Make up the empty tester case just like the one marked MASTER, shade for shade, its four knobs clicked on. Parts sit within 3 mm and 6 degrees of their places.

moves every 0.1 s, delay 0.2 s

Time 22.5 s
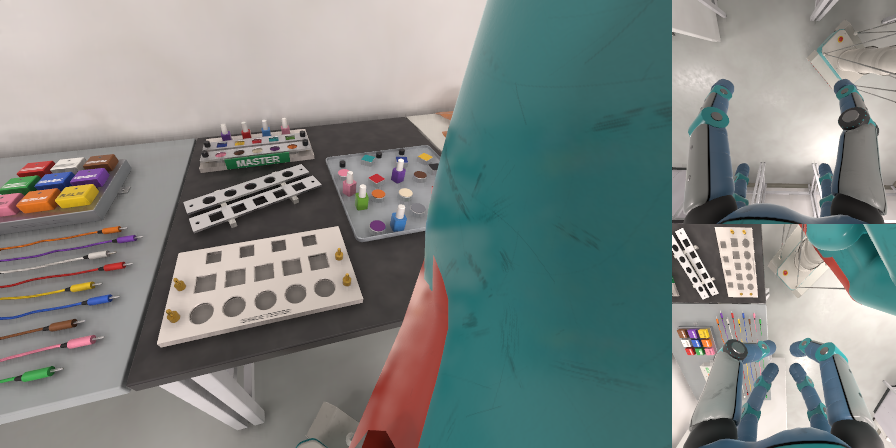C544 R448453252498600498446498416025t500479622i517500623m500517623r483500623e478428313 L383463171501600500552500586126t500573623i573500623m500427623r427500623e418438115 E440545

R486502500492507507500i510500504m500510504r490500504
R483502501490508508500
R481501502489509510500
R479500502488510511500e505508517
R476499504487511512500e507509519
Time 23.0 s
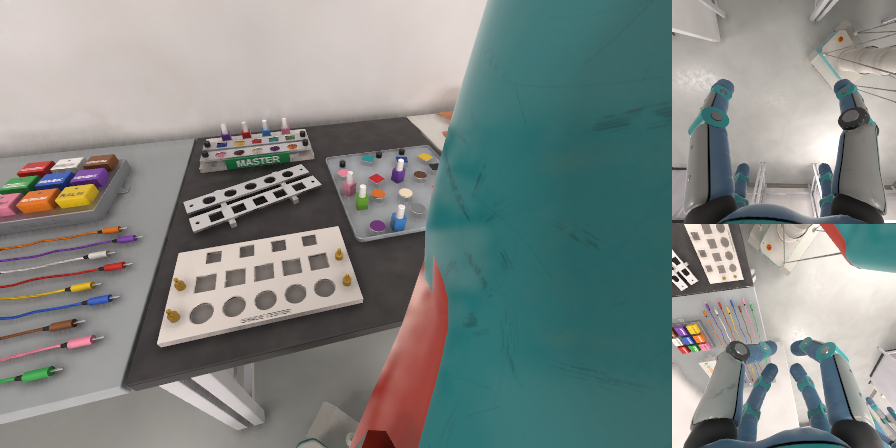C544 R440454253484598485437478425026t500480623i519500623m500519623r481500623e479432318 L383463171501600500552500586126t500573623i573500623m500427623r427500623e418438115 E440545

R474498505485511513500e507512520
R474496507484511513500e508515522
R473493510483511515500e509515522
R474490511482511516500e511516523
R475488513481510517500e512518523
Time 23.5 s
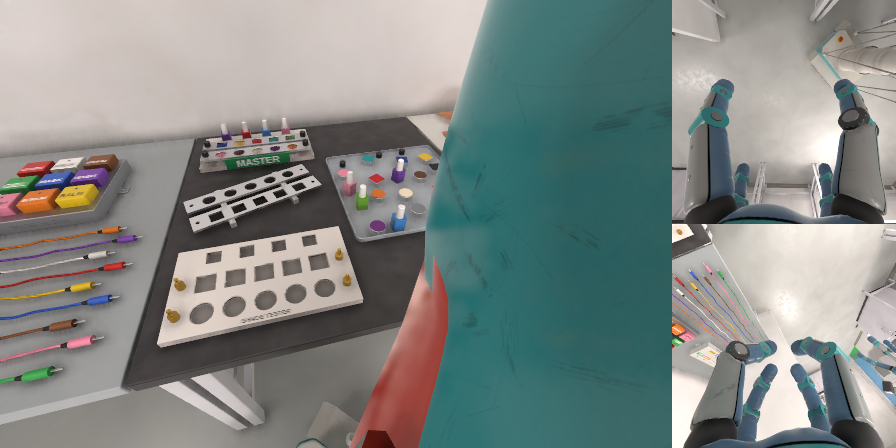C544 R425453256457584467433445449026t500480623i520500623m500520623r480500623e482437328 L383463171501600500552500586126t500573623i573500623m500427623r427500623e418438115 E440545

R478486516481509518500e514520524
R481483518481507518500e516520524
R486481519481505519500e519519524
R491481520481504521500e521522524
R497481522482502522500e523523523
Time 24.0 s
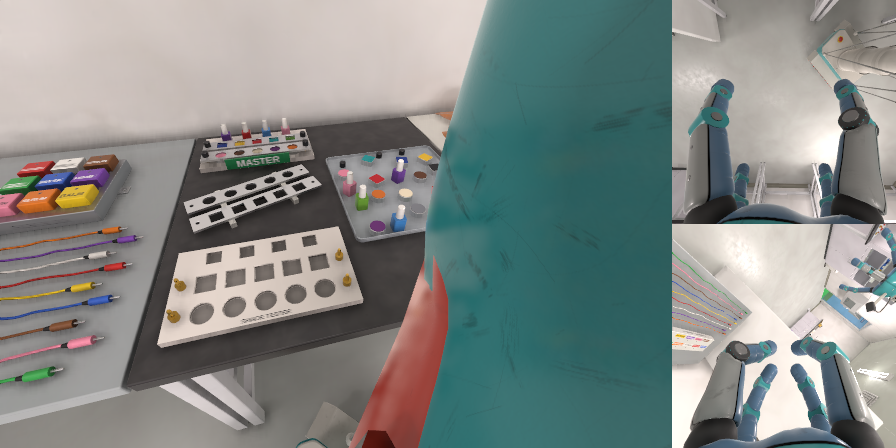C544 R412446264427549453452414485026t500480623i520500623m500520623r480500623e490447341 L383463171501600500552500586126t500573623i573500623m500427623r427500623e419438115 E440545

R504481524484499523500e525526522
R511483524488497524500e527527521
R517486526492496527500e530530520 Le500500500
R523491527498497530500e533532518
R526500527504498530500e532536514
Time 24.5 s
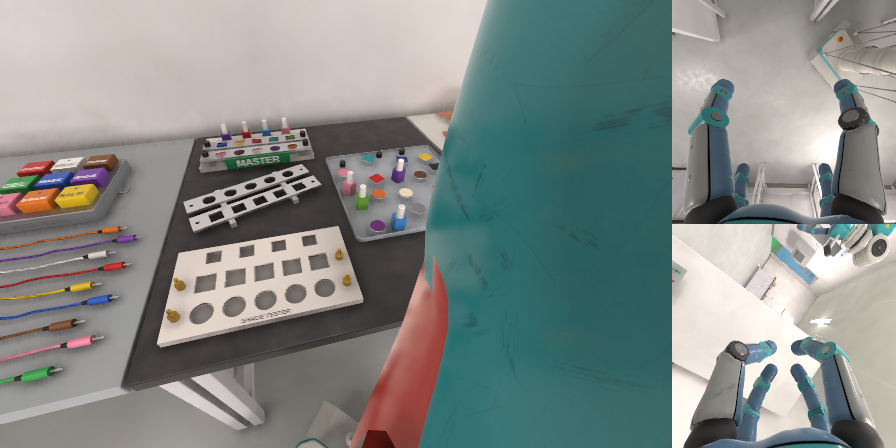C544 R413435277416500445493401511026t500480623i520500623m500520623r480500623e503460353 L383463171501600500552500586126t500573623i573500623m500427623r427500623e418438115 E440545

R527506525510500529500e532536511
R525514524515503528500e531535507
R525519522519505528500e533533505
R526526520522506527500e533532502
R527533516525507524500
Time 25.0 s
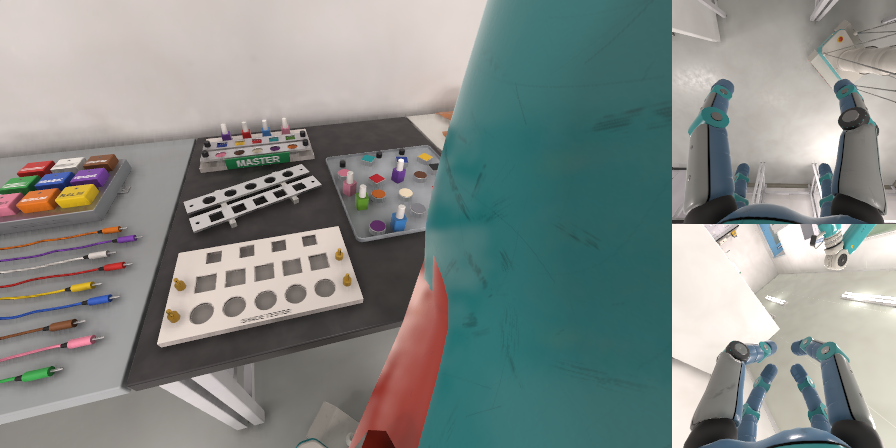C544 R427438291426467441545411493026t500480623i520500623m500520623r480500623e521478360 L383463171501600500552500586126t500573623i573500623m500427623r427500623e419438115 E440545

R527539512527507522500
R527544509529506519500e536525496
R527549506530504516500e536523494
R527555506532503514500e537517494
R527558506533502512500e537513493
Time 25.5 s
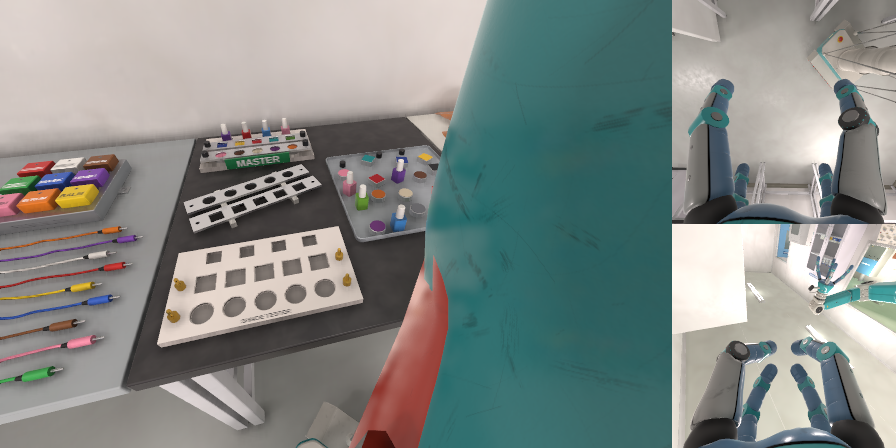C544 R442459298433471432571451450026t500480623i520500623m500520623r480500623e541493360 L383463171501600500552500586126t500573623i573500623m500427623r427500623e418438115 E440545

R528562506534501508500e537511492
R529564507535499505500e536508491
R531565509534498503500e535505490
R532565512534497500500e534501490
R534563515533496498500e531499490
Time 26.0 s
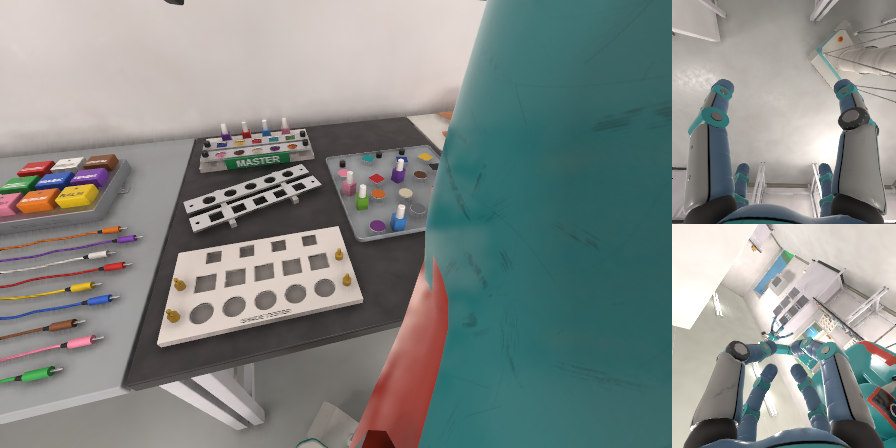C544 R458494301434508425575501434026t500480623i520500623m500520623r480500623e561500355 L383463171501600500552500586126t500573623i573500623m500427623r427500623e418438115 E440545

R536561518532494496500e530497490
R538558521531494493500e528496490
R540553523529493492500e526495490
R542548524527493491500e525492491
R543542525526493489500e522490492
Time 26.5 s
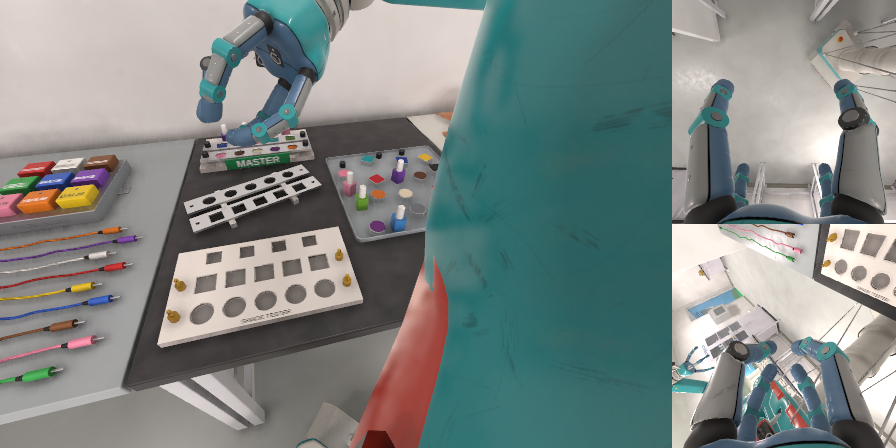C544 R478530311444556438583530452026t500480623i520500623m500520623r480500623e579500349 L383463171501600500552500586126t500573623i573500623m500427623r427500623e418438115 E440545

R543537526525492488500e520491492
R542531526522493489500e518491491
R540526525520493489500e516491492
R539521523519493488500e514491494
R536516522517494489500e512492494
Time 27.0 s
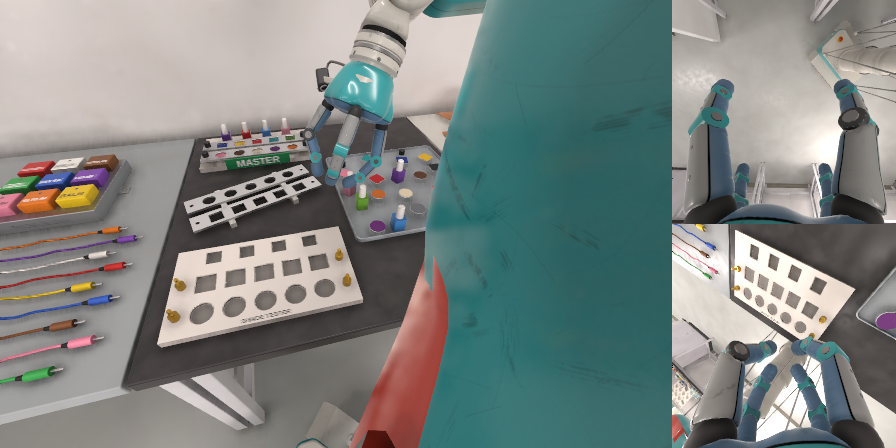C544 R503552325467587464594527478026t500480623i520500623m500520623r480500623e591495344 L383463171501600500552500586126t500573623i573500623m500427623r427500623e418438115 E440545

R533512521514495489500e511492495
R530508519513495490500e509493495
R527506516511495491500e508493496
R523504514509496492500e508495496
R519502512508497494500e505495497
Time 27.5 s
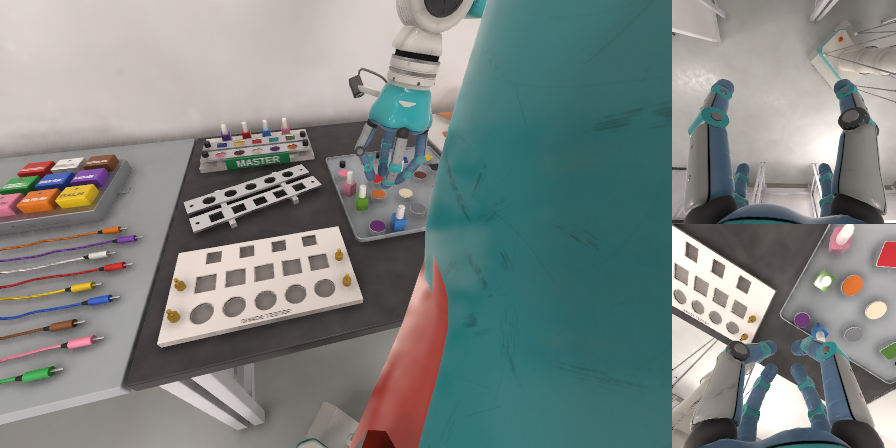C544 R522560337489599488599511495026t500480623i520500623m500520623r480500623e598491340 L383463171501600500552500586126t500573623i573500623m500427623r427500623e418438115 E440545

R515501509506497495500e504496498
R511500506505498496500e502497499
R506499504e501498499
R503499501501500499500
R501499500
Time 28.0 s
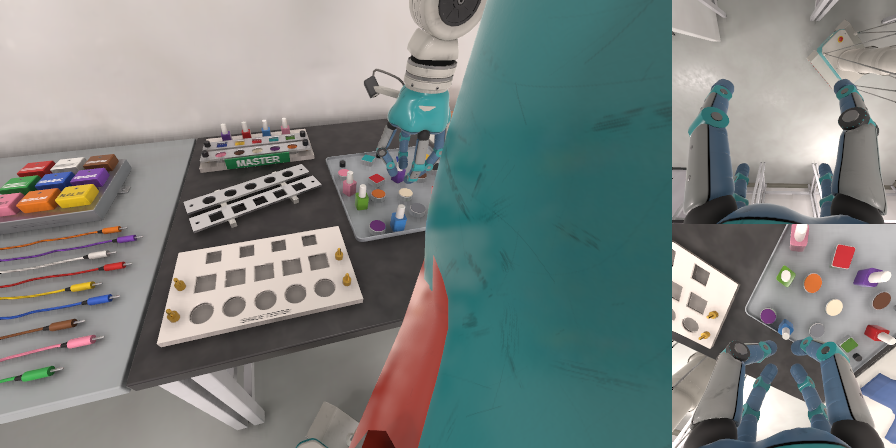C544 R531561342499600500600501500026t500480623i520500623m500520623r480500623e601488339 L383463171501600500552500586126t500573623i573500623m500427623r427500623e418438115 E440545

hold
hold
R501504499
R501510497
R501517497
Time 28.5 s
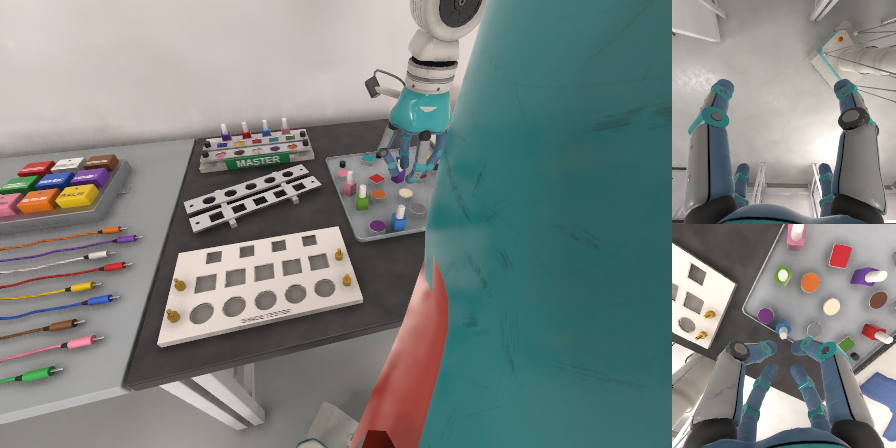C544 R532562342500600500600500500026t500480623i520500623m500520623r480500623e601487338 L383463171501600500552500586126t500573623i573500623m500427623r427500623e418438115 E440545

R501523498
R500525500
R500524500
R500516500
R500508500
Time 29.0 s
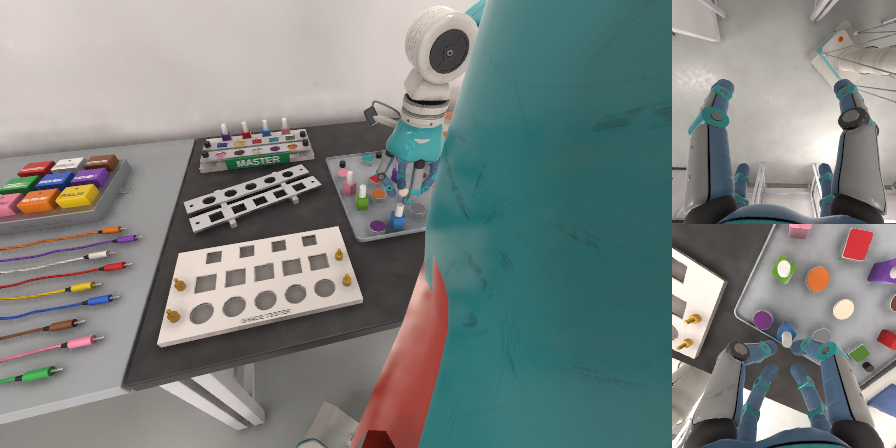C544 R532573341500600500600500501026t500480623i520500623m500520623r480500623e600494337 L383463171501600500552500586126t500573623i573500623m500427623r427500623e418438115 E440545

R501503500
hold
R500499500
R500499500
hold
